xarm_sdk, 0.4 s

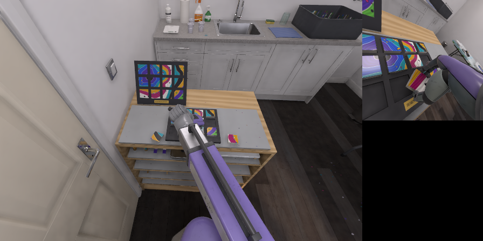R 530 380 68, 1 1 -100, 89 -46 1, 50, tips 14 14 122, 23 79 123, 6 79 123, -8 28 65, -17 31 56. Base. Camera 25 207 751, 58 29 -76, 45 -90 0
arm.set_servo_cartesian([529.7, 379.6, 68.5, 179.7, -0.5, 62.4])
arm.set_gripper_position(457)
arm.move_thumb(14.3, 14.0, 122.0)
arm.move_index(23.4, 78.8, 122.8)
arm.move_middle(6.4, 79.3, 122.6)
arm.move_ring(-7.9, 28.4, 64.6)
arm.move_little(-17.0, 31.0, 56.5)
base.move(0.0, 0.0, 0.0)

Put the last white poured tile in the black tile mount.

arm.set_servo_cartesian([502.2, 459.2, 66.9, 180.0, -0.2, 31.2])
arm.set_gripper_position(321)
arm.move_thumb(16.3, 29.0, 120.0)
arm.move_index(22.5, 69.2, 122.0)
arm.move_middle(6.2, 71.6, 121.1)
arm.move_ring(-8.0, 28.5, 63.1)
arm.move_little(-16.5, 30.5, 57.9)
base.move(0.1, 0.1, 0.0)
